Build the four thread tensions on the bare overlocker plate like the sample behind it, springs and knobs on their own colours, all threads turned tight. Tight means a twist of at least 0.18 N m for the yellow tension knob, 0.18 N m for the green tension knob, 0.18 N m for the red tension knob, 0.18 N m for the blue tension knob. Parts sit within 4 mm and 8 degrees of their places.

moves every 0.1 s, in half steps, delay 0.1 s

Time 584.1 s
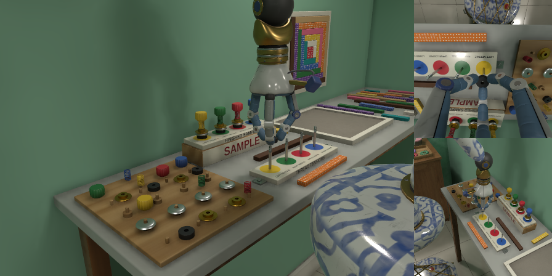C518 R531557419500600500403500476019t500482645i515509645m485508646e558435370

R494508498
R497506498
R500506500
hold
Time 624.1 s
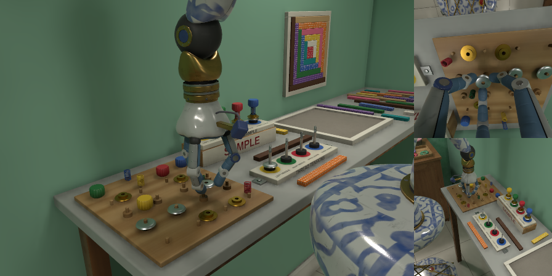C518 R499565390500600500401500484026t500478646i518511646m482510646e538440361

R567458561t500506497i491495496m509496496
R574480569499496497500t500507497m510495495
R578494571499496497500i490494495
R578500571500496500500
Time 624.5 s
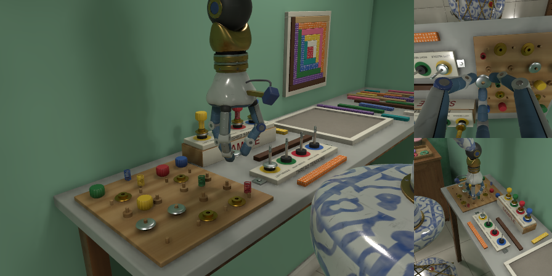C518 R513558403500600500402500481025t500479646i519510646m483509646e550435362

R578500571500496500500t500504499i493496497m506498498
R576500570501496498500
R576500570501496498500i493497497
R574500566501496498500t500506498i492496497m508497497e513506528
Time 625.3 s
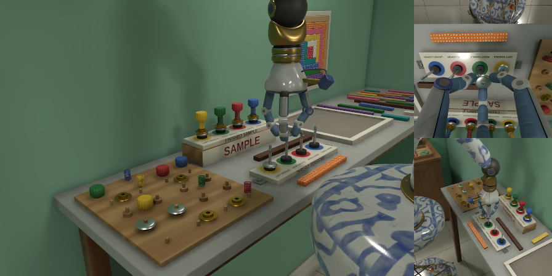C518 R541558428500600499403500476026t500479646i519511646m482510646e558436375

hold
hold
hold
R499502502
R499506502
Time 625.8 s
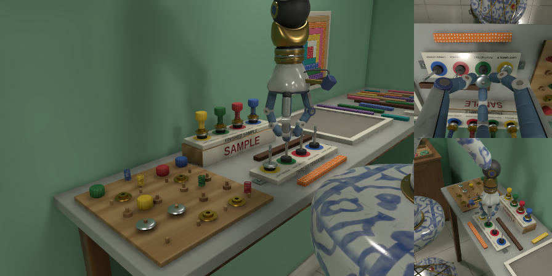C518 R542559429500600499403500476026t500479646i519511646m482510646e558437376

R497508501
R498506499
R500504500
R502504501
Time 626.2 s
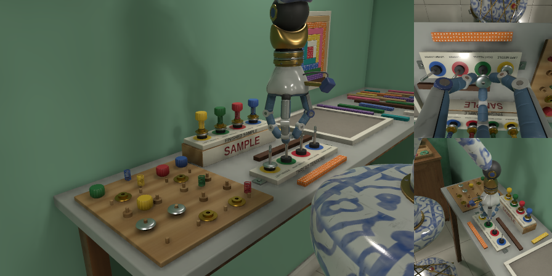C518 R541560429500600499403500476026t500479646i519511646m482510646e558437377

R500506500
R500506500
hold
Rm507498497
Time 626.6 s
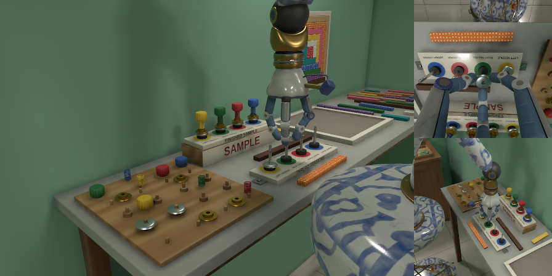C518 R542561429500600499403500476026t500479646i519511646m482510646e557438377

hold
hold
R500512500
R500526500
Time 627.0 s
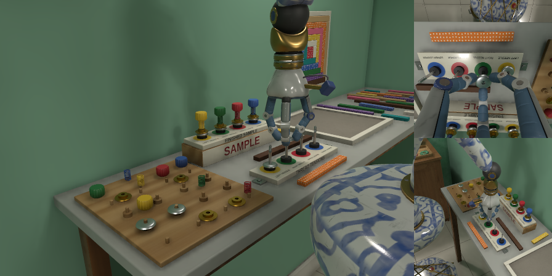C518 R542561429500600499403500476026t500479646i519511646m483510646e557438377

R500536500
R500538500
R501532498
R500524500t500503499i494497498m505498498
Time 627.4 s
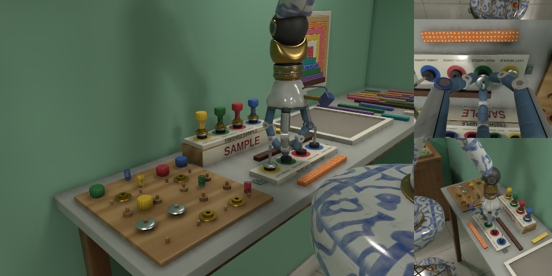C518 R542568429500600499403500476026t500479646i519511646m483510646e555441382

R500514500t500501499i498499499m502499499
R500506500t500499500i501500500m499500500
Rt500499500i501501500m499501500
Rt500498500i501501500m498501500
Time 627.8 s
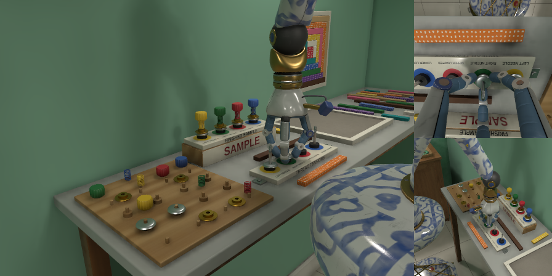C518 R542571429500600499403500476028t500478646i520511647m482511646e554442384

Rt500497500i502501500m498501500
Rt500496500i503502500m497502500
Rm496502500
R500498500t500498500
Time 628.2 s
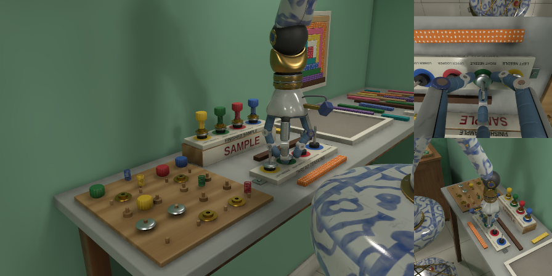C518 R542571429500600499403500476033t500475646i522512647m480512646e554442384

R500488500i501501500
R500474500
R501450498m499501500
R499432497
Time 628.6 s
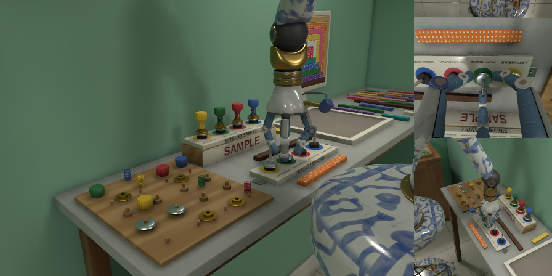C518 R542569429500600500403500476038t500473646i524514647m477513646e555441382

R491442492
R479466481500498500500
R454486460
R433496439500496500500
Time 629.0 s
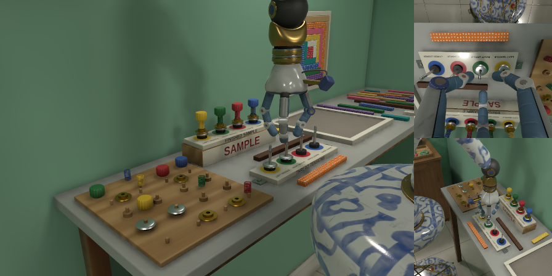C518 R540558427500600500403500476039t500473646i524514647m476514646e558436375

R420500425500496500500
R415500422500496500500
R415500422500496500500e469498463
R413500421
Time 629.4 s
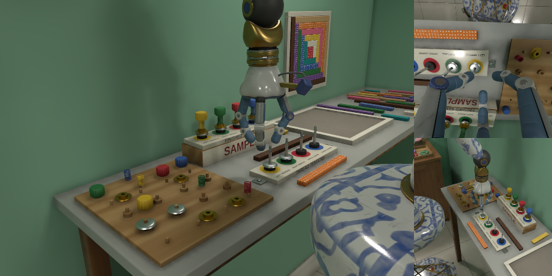C518 R524557413501600500404501473039t500473646i524514647m476514646e555435367

R413500421499496502500
R415500422499496502500
R414500419499496502500
R414504419500496500500
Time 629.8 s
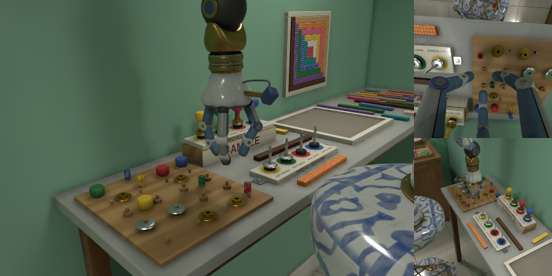C518 R506558397501600500404501471039t500473646i524514647m476514646e548435361

R418522424
R426540431499496502500
R446542452
R470532473499498502500
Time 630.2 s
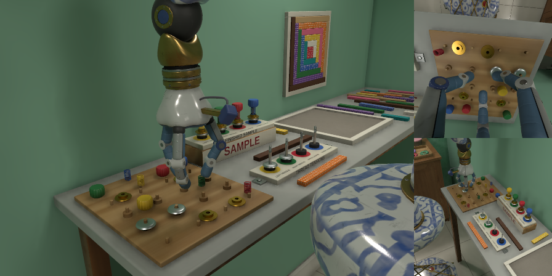C518 R489562381501600500405501468039t500473646i524514647m476514646e538439356

R488518489
hold
R500500500
hold
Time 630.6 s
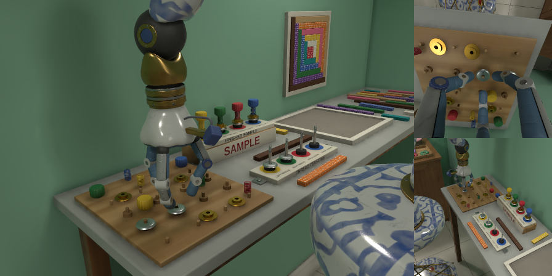C518 R485566377501600500405501468039t500473646i524514647m476514646e533442356

hold
R500508500
R502516501
R502524501
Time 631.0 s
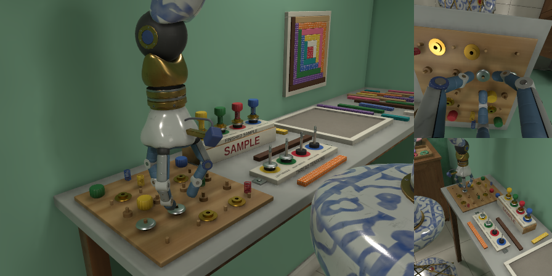C518 R485567377500600500405500468039t500473646i524514647m476514646e533442356

R503524499
R501520498
R500514500t500502500i498498500m502499500
R500508500t500507500i496497500m507496500
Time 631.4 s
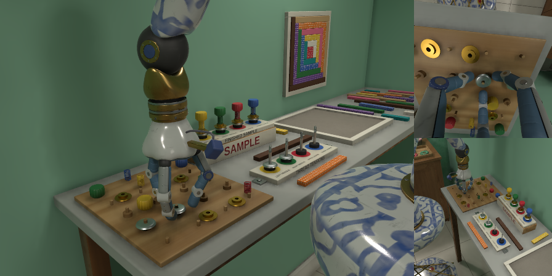C518 R485572377501600500405500468039t500473646i524514647m476514646e530445357

R500504500t500509500i496497500m508495500
Rt500504500i495498500m504498500
Rt500499500i495498500m499500500
Rt500501499i498499499m502498499
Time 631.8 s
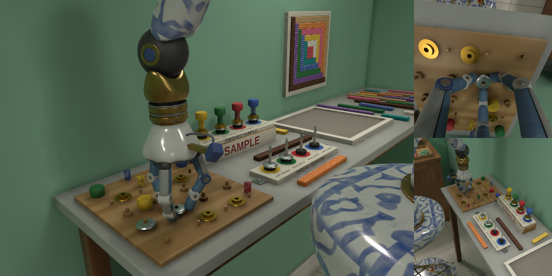C518 R485573377500600500405500468028t500479647i520512647m481511647e530445358

Rt500506498i495497497m507496497
Rt500509497i492495496m511494495
R500488500t500507498i494496497m508495497
R503474502
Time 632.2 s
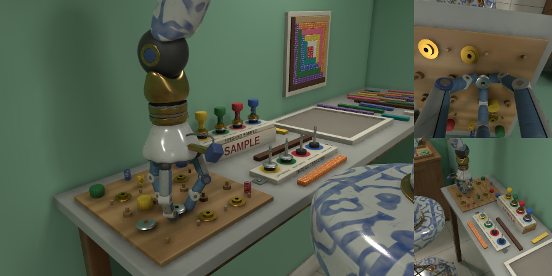C518 R485573377500600500405500468026t500480646i519511646m482511646e530445358

R514446514
R532428528500502500500m507494497e556464492
R553436550e560464499
R573458568498502499500t500508497i493495497m508493496
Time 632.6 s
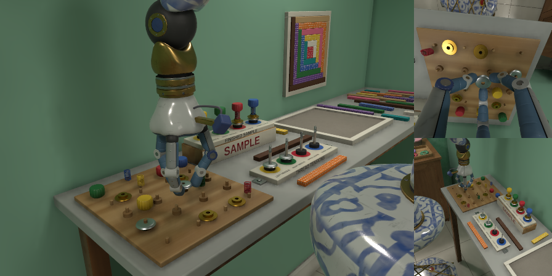C518 R489561381500600500405500468026t500479647i519511646m482511646e537440356

R582482579498504499500t500509496i492494496m509493495
R587494579i491494496m510492495
R587500579501504498500
R586500581
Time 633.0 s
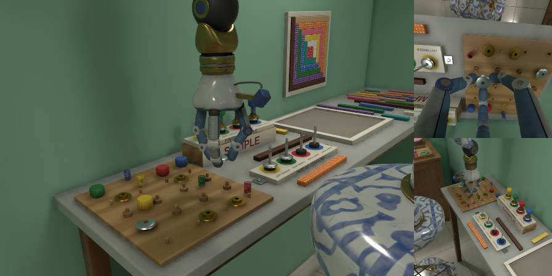C518 R507558397500600499405499470025t500480646i519511646m482511646e548435361

R586500581501502498500i492493496
R586500581501502498500
R587500579501504498500
R587500579
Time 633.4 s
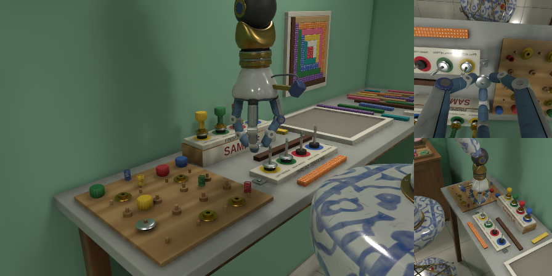C518 R525558414500600500404500472025t500479646i519510646m482510646e554435367

R586498581500504500500
R584498580
R582500576501504498500e513512538
R576500570e510514535
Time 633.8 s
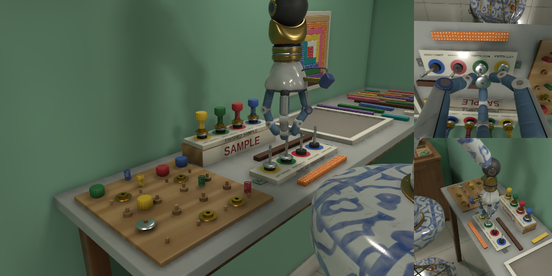C518 R542558430500600499403499474025t500479646i519510646m483510646e559436375

R553504550501502498500
R532506528m508492495
R514506512
hold
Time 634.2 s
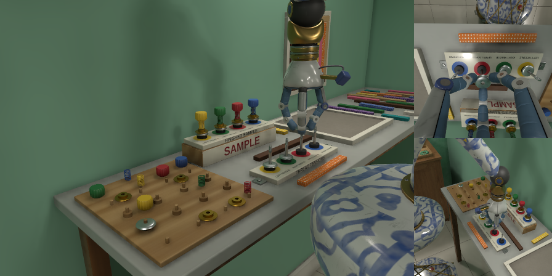C518 R553559439500600499403500476025t500479646i519510646m482510646e561439382

hold
hold
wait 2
R498502499
R497506501
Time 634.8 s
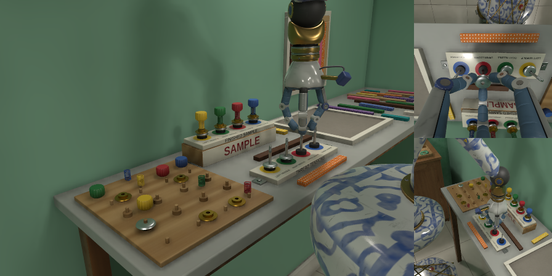C518 R553559439501600500403501476025t500479646i519510646m482510646e561439382

R497506501
R500506500
hold
R500504500
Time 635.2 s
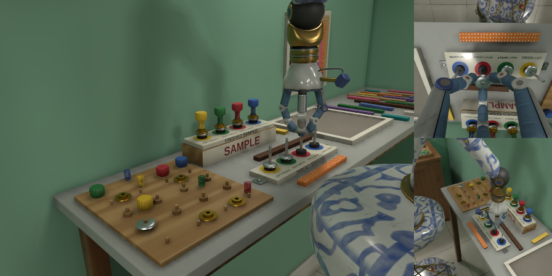C518 R552560439501600500403501476025t500479646i519510646m482510646e560440383

R500506500
R500506500
Rt500510496i493494497m508492496
hold
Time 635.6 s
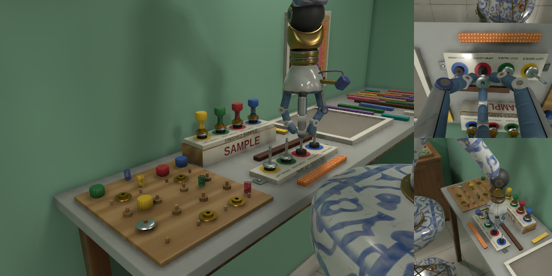C518 R552561439501600500403501476025t500479646i519510646m482510646e560440383

hold
R500512500
R500526500
R500536500
